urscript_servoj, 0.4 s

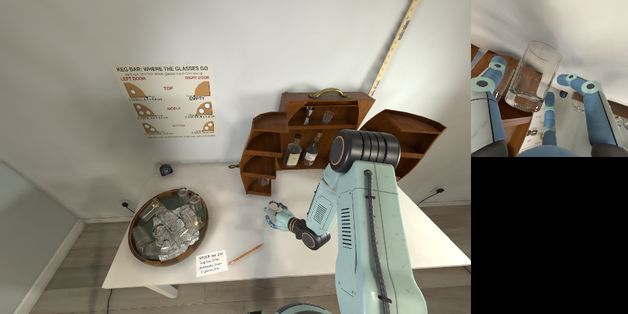R joints 17 52 137 -43 -64 -97, 431 22 50, 68 43 -60, -51 86 5, 68, tips 0 -81 146, 19 12 147, -19 12 147. Torso joints 306. Base. Head -3 43. Camera 53 206 784, 73 -4 -68, -5 -100 0
servoj([0.2886, 0.9074, 2.3883, -0.7591, -1.1254, -1.7004])
rq_move(133)
set_thumb([0.000, -0.081, 0.146])
set_index([0.019, 0.012, 0.147])
set_middle([-0.019, 0.012, 0.147])
set_torso([0.306])
set_base([0.000, 0.000, 0.0000])
set_head([-0.0497, 0.7488])

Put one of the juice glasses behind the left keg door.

servoj([0.3417, 1.0812, 2.3535, -0.8043, -1.4206, -1.8015])
set_base([0.000, 0.000, -0.0001])
